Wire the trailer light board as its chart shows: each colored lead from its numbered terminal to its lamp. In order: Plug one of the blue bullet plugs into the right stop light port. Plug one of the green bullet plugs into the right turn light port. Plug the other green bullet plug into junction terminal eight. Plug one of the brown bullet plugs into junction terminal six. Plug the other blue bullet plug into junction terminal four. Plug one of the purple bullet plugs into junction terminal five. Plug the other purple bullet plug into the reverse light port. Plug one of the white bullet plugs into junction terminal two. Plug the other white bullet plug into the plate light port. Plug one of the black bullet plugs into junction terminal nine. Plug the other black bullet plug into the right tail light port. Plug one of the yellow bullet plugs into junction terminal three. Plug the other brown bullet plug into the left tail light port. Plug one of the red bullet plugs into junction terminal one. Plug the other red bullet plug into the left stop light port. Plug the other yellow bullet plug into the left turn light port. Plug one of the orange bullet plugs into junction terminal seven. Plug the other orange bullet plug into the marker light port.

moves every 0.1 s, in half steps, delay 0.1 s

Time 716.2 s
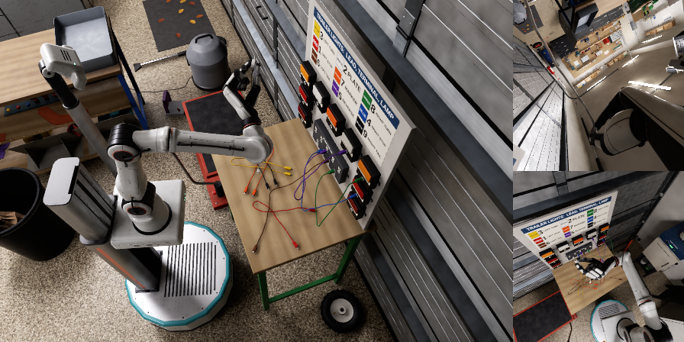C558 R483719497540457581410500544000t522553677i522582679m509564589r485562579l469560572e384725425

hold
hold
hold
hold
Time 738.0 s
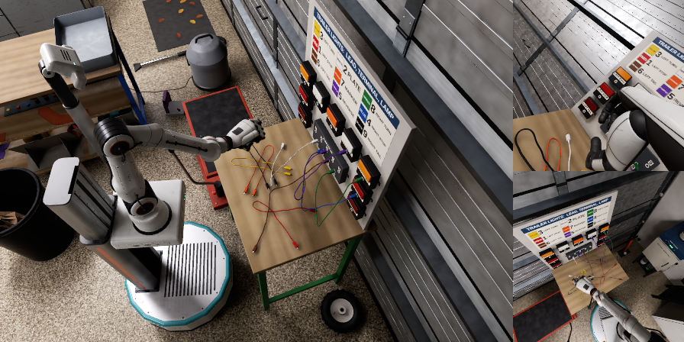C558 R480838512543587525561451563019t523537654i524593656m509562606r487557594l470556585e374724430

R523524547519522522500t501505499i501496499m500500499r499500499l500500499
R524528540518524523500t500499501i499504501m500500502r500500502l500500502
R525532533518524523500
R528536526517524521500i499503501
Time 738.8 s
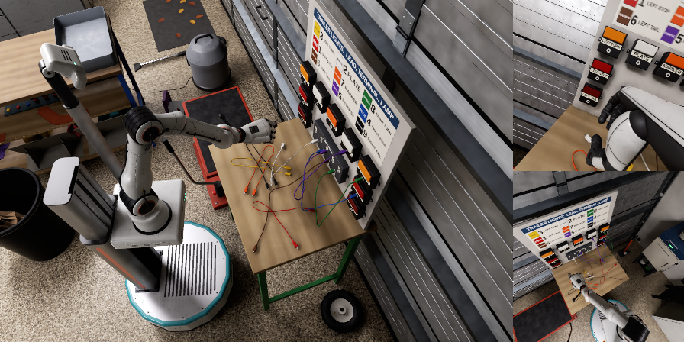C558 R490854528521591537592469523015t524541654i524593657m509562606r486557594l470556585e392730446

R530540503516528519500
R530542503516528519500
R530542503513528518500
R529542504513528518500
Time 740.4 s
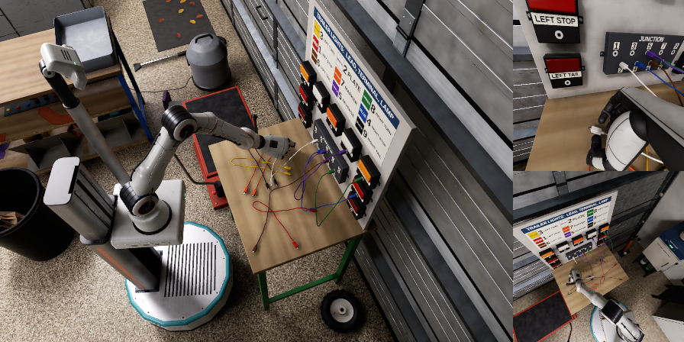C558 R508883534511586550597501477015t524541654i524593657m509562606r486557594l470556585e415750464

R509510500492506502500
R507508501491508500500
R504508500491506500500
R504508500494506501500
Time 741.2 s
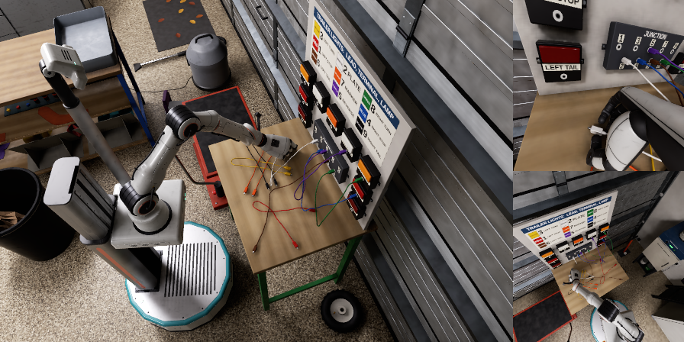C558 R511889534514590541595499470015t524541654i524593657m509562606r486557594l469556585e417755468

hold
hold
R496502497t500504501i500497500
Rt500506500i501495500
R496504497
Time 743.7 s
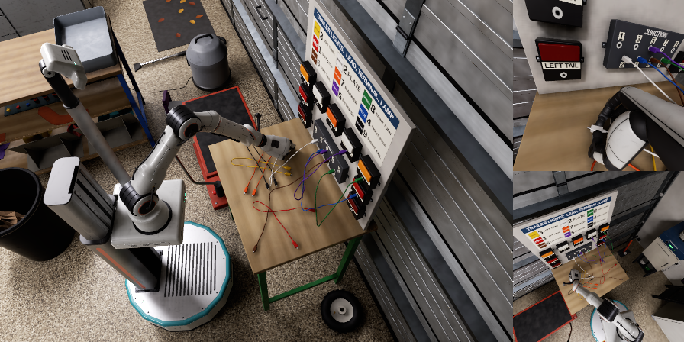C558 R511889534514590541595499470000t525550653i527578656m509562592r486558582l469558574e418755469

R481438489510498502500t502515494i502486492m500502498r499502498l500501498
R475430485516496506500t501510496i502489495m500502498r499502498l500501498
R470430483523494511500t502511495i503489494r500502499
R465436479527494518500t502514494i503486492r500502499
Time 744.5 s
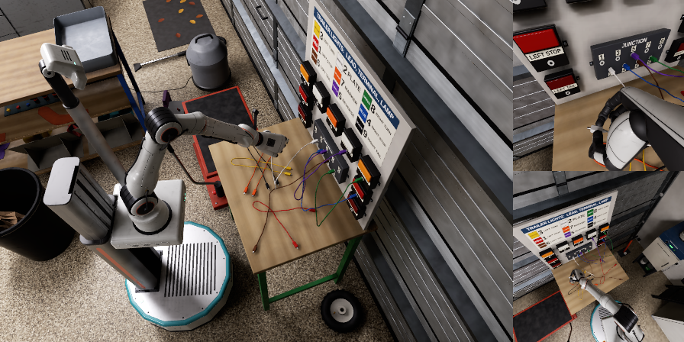C558 R499862530496576565594525476000t524550653i527578656m509564589r486561579l468560572e406738451

R499456485509500518500l501500500
R506450484506502517500
R510436484502502519500
R518428482499506521500
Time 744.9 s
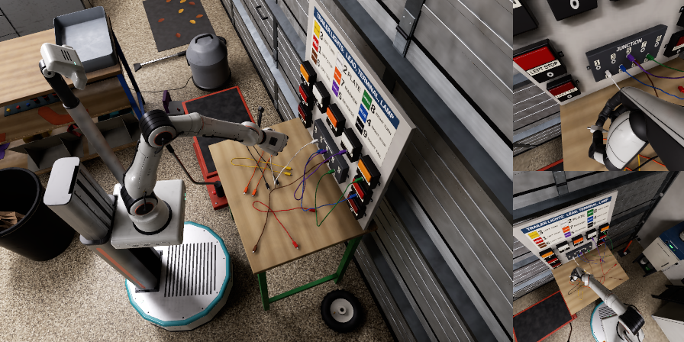C558 R499851527488571569590538477000t524551653i527578656m509564589r486561579l469560572e403734446

R523426482494508520500
R523424484488512517500
R522424485484516512500
R523422487479520508500
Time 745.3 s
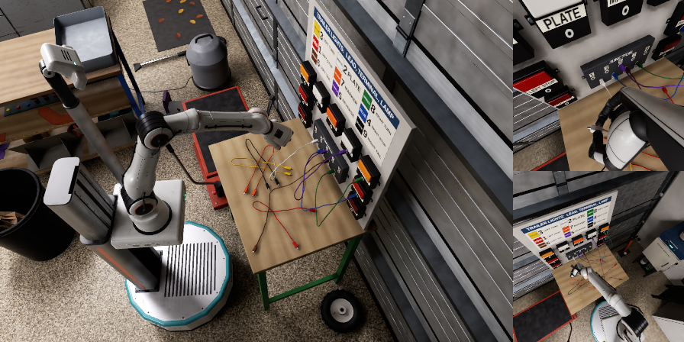C558 R504836524484573566581548467000t524551653i527578656m509564589r486561579l469560572e401733443

R523422487476522505500
R519424489476526501500
R517430490477530498500
R519436493479532493500
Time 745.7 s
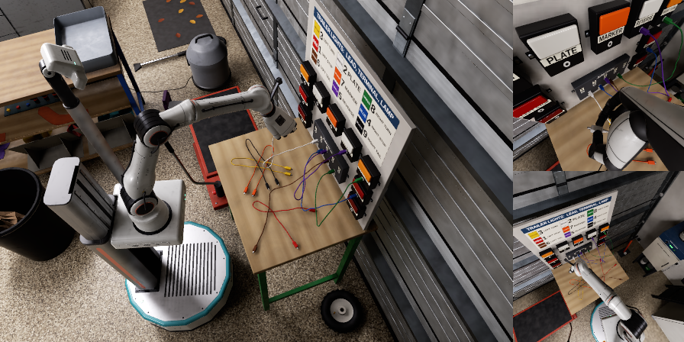C558 R509821520494583556572543445000t524551653i527578656m509564589r486561579l469560572e400733445

R521444497480532490500
R522450500483532488500
R527458505484532485500
R530468508486532485500
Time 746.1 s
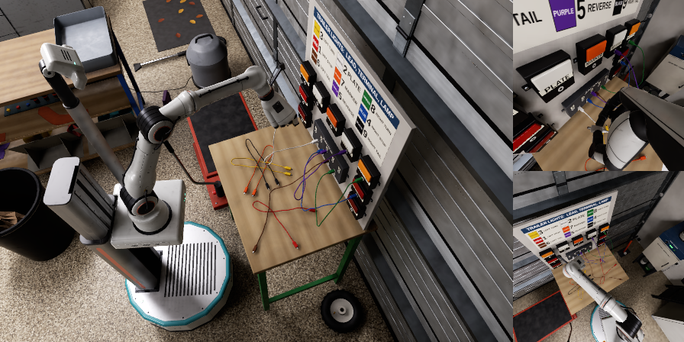C558 R515810519512589543558529424000t524551653i527578656m509564589r486561579l469560572e401734450

R532476511490532483500
R536482514491530482500
R538488515493526481500
R542496518496522482500
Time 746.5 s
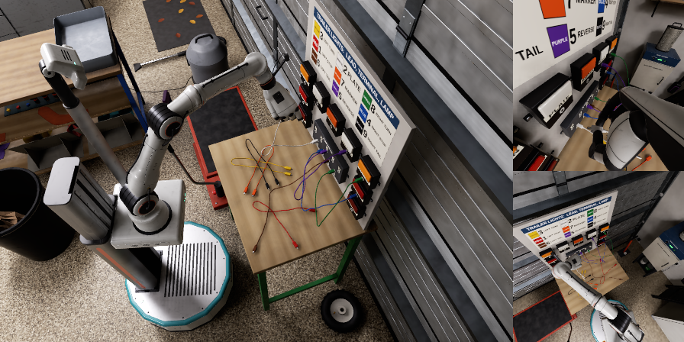C558 R524805520532590531541516410000t524551653i527578656m509564589r486561579l469560572e406741459

R546500518499518485500
R546502518501512488500
R541502516503506492500
R527500509
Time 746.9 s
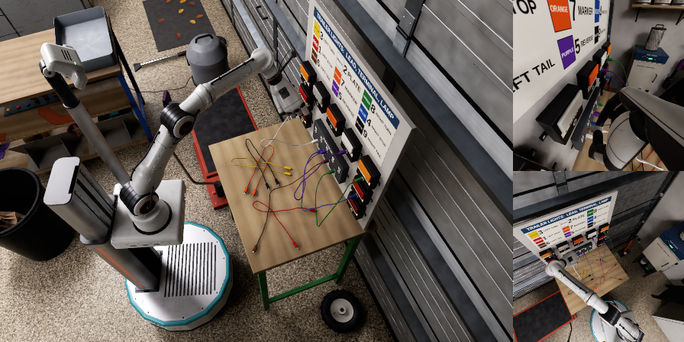C558 R534805524544586525531512406000t524551653i527578656m509564589r486561579l469560572e414751467

R511498504
Rt504519492i503481489
Rt503514494i502485492m500500499
Rt503510496i501489494m500501498r499501498l500500499
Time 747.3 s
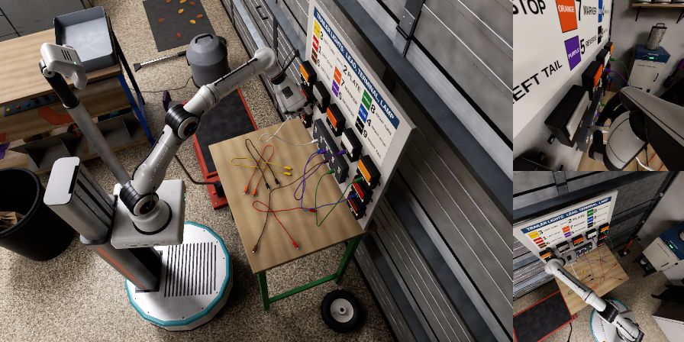C558 R537805525545586526531512406000t524551654i526578657m509564589r486561579l469560572e417755469

Rt503508497i502491495m500501499r499501499
Rl501500500
Rt502509496m500499501r500500501
hold
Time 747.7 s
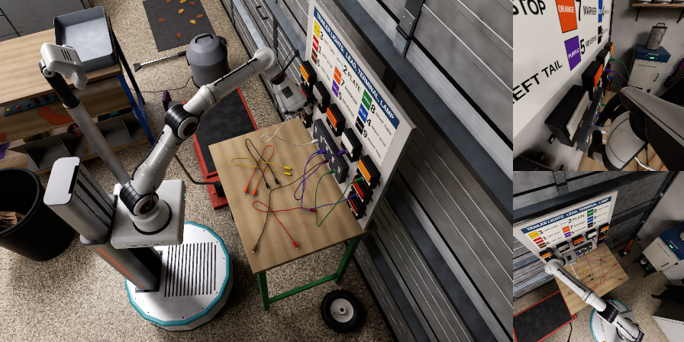C558 R537805525545586526531512406001t526550654i527578657m509565587r485562578l468560571e416755469

hold
hold
R504496498
R510496497501500497500
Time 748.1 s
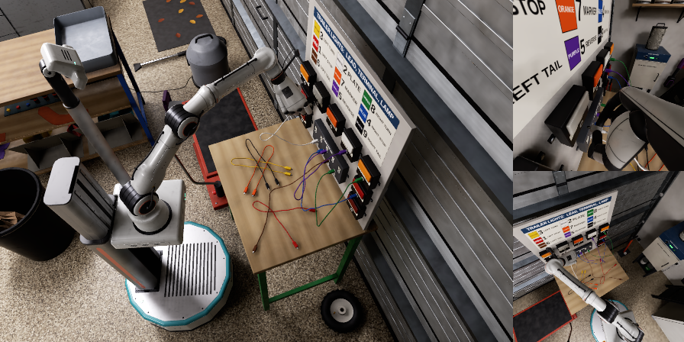C558 R537805525545586526531512406000t526550654i527578657m509564588r486562579l469560572e416754469

R512498497
R510498497501500497500
R508498498
R506496499
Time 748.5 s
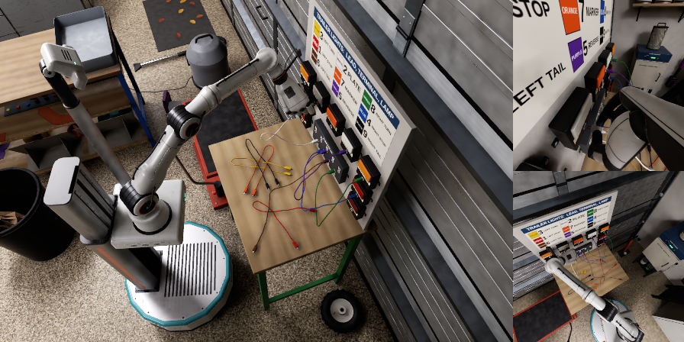C558 R540805526546585526531512406000t526550654i527578657m509564588r486562579l469560572e418756470

R506496499
R504498500
R504498500
hold
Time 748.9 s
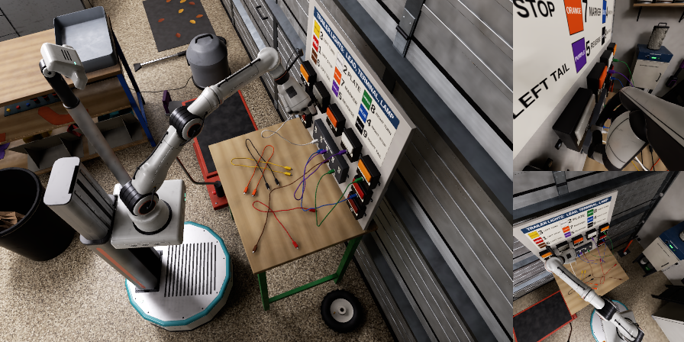C558 R542805526546585526531512406000t525550654i527578657m509564588r486562579l469560572e419759471

R502496499t501511495i502489493m500500501
Rt501513494i502487492
Rt502515493i503485491
Rt502517492i503482490
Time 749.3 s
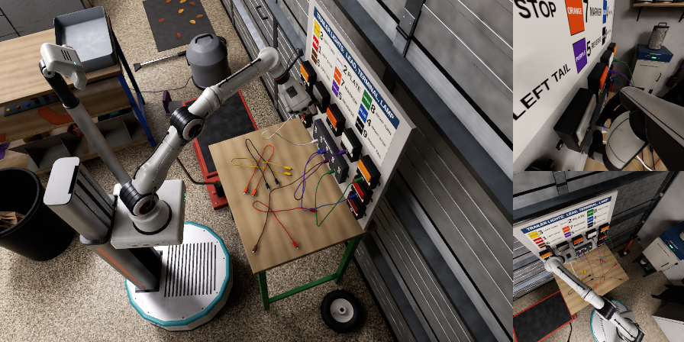C558 R542805526546585526531512406000t525550653i526579656m509564589r486562579l469560572e420759471

Rt503519491i503480488
Rt503519491i500479487
R497498499
Ri504479487
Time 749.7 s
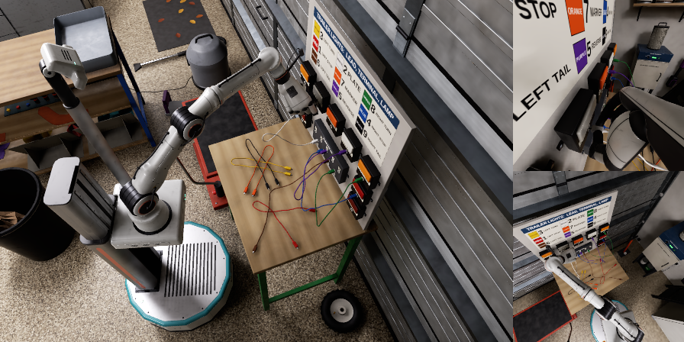C558 R542805526546585527531512406000t524551653i526579657m509564589r486562579l469560572e420760471

hold
Rt504516493i504483490m500500499
Rt503512495i503487492m500501498r500501498l500500499
Rt503508497i502490495
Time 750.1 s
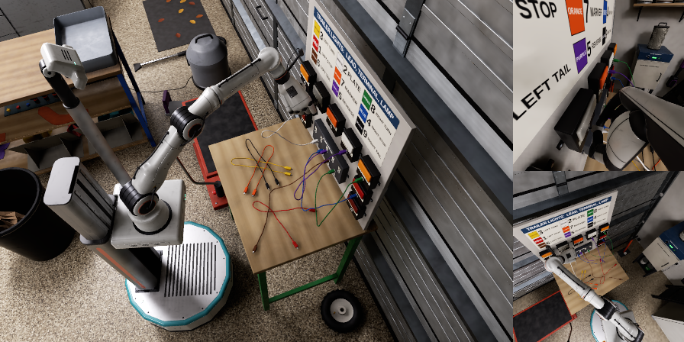C558 R542805526546585527532512406000t524551654i526579657m509564588r486562579l469560572e420759471

Rr500500499
Rt503511495i503487493m500499501r500499501l501500501
R500498500t503514494i503485492
R503500501t503516493i503483490
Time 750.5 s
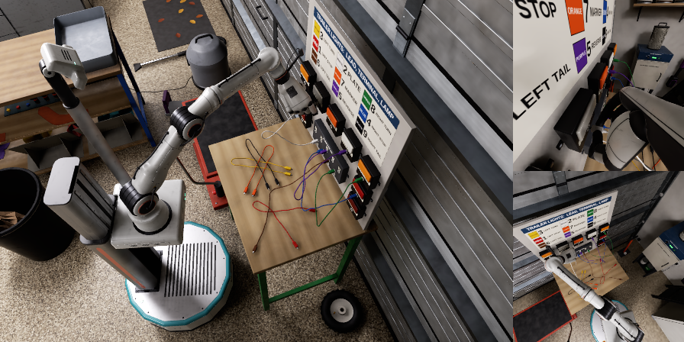C558 R542805526546585527531512406000t525550654i527579657m509564588r486561578l468560571e420759471

R504500503t503518491i502481488m500500501
R506502504t504520491i503479487
R508502503t504520490
R508500503
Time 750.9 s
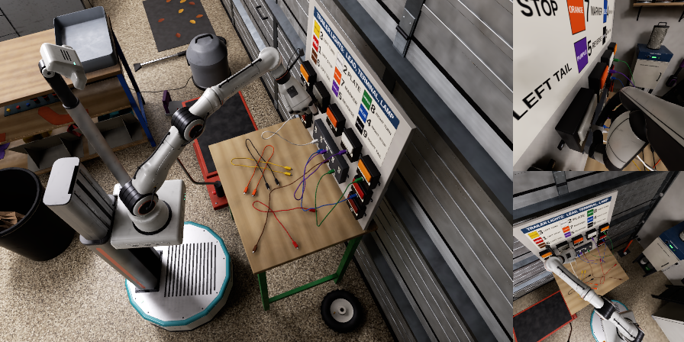C558 R543805527546585526531513406000t524551653i527579657m509564589r486561579l468560572e421761472

R511500504
hold
R508500503500500500500
hold
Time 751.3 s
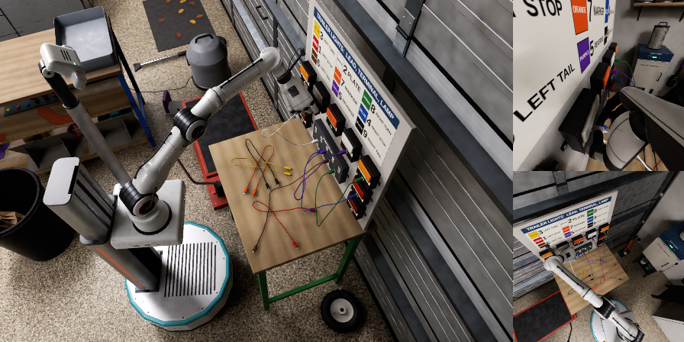C558 R544805527546584527531513406000t524551653i527579657m509564589r486561579l468560572e422763473

hold
R497500499
R492500497
R492500497
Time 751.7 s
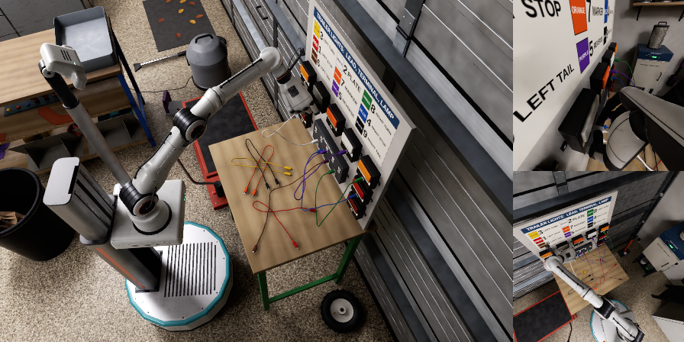C558 R544805527547584527531513406000t524551653i527579657m509564589r486561579l468560572e422763473

R492500497
R492498497
R492498497
hold
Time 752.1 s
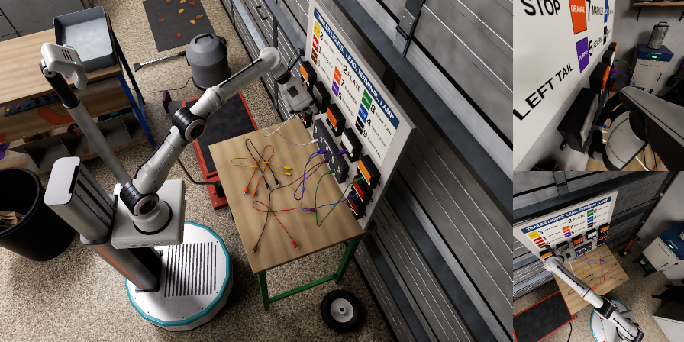C558 R544806527547584527531512406000t525551654i527579657m509564589r486561579l468560572e421761472

hold
Rt503519491i503480487
R495498498t501509496i501490494
R496498497t499500500i501500500
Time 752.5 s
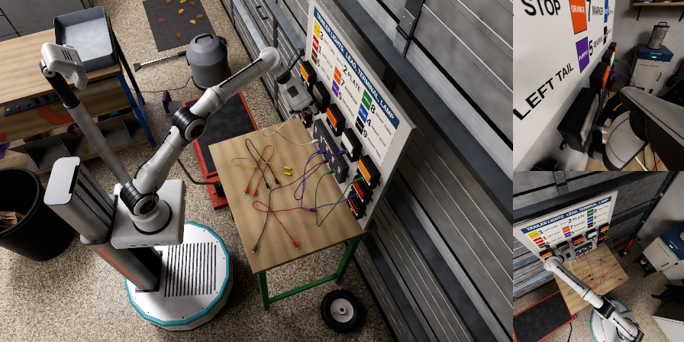C558 R543806527546585526531512406000t526551654i527579657m509564589r486561579l468560572e421761472

R496498497t500499500i501501500
Rt500498500i500502500
Rt500498500i499502500
R496496497t500497499i500503499
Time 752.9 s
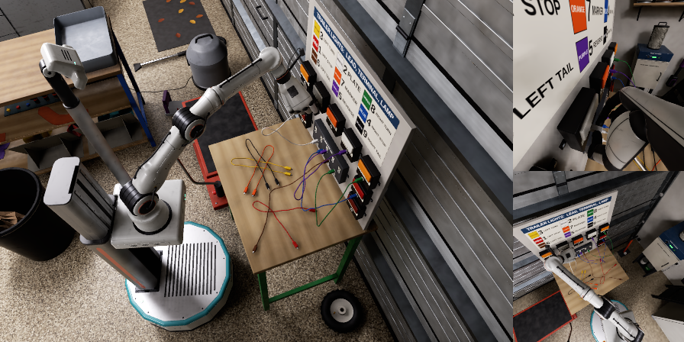C558 R543806527546585526531512406003t525548654i527581657m509564589r486561579l468560572e421762472

R480486492t500494500i499508499m500498507r500499502l500499502
R464476484t499496501i498506500m500497510r500497509l501497507
R452470479t499499501i498504500m500499512r500498507l501497509
R448474479m499500509r500496507l501499506
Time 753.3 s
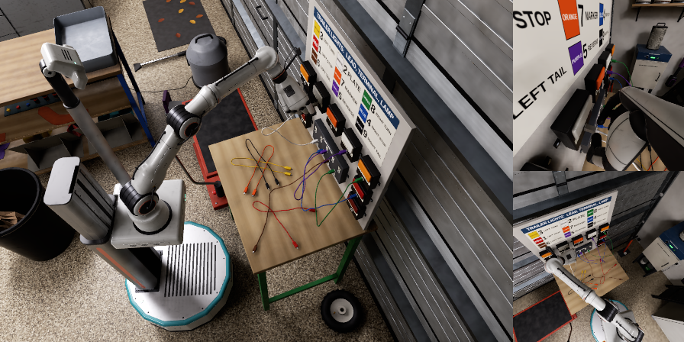C558 R538803525547584527531512406010t525543654i526588657m509561597r486559584l469558576e417756470

R451482481t500502500m499501506r500497505l500500502
R456488483r500498505l500500502
R462494485m500500502l500500502
R469496486r500501502l501500502
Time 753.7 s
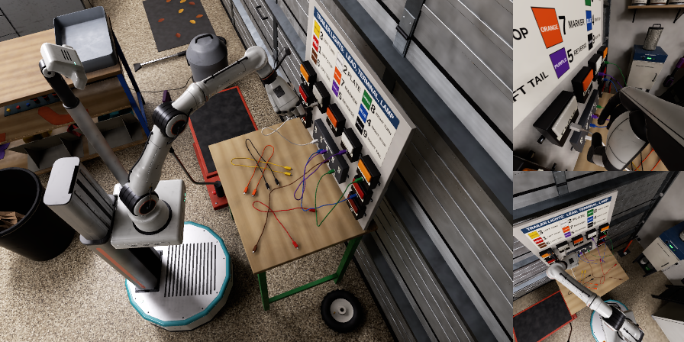C558 R529799522547584527531513406009t525545655i525589657m508562604r486556591l469557581e409745464

R482498491r500501502l501500502
Rr500501502
Rl500499501
Rl500499501
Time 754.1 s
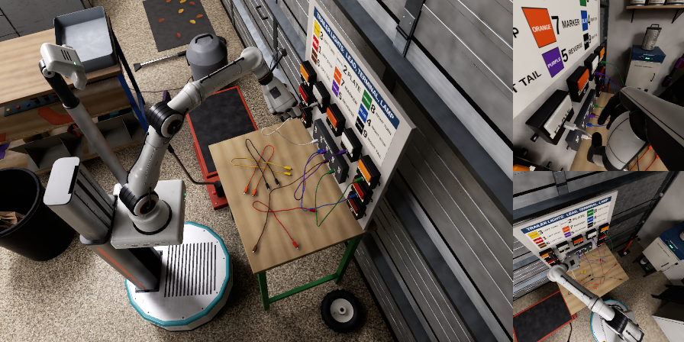C558 R526799521547584527531512406008t525545655i525589657m509561605r486557593l470557583e406742462

hold
Rt500496506i498506508
Rt499480518i496524519
Rt500458522i495546520
Rt500451515i497546511
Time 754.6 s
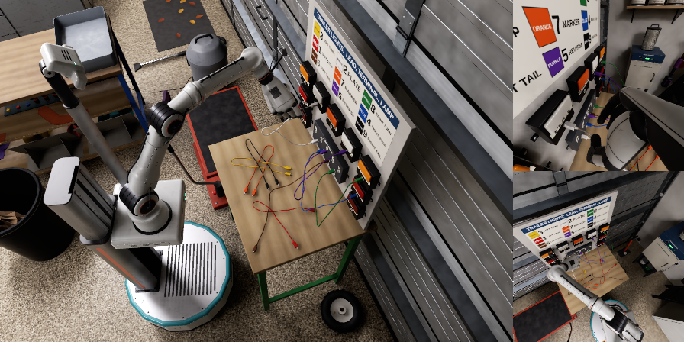C558 R526799521546585526531512406019t524540662i523597667m509562605r486557594l469556584e406742462

Rt499461504i501529502l501500501
Rt497480498i502515497
Rt497491498
Ri500504499
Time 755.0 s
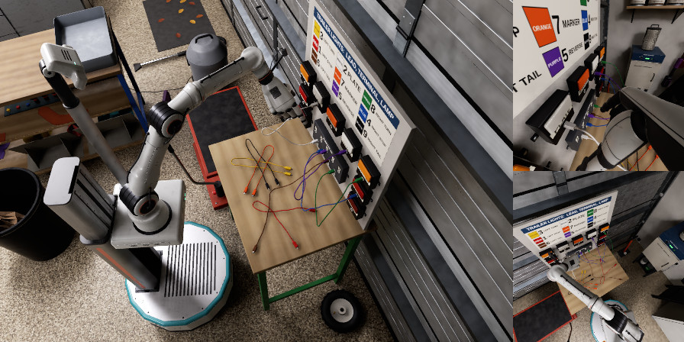C558 R526799521546585526531512406093t523488676i521645677m509562605r486557594l470556585e406743462

hold
Rt500499500
hold
hold
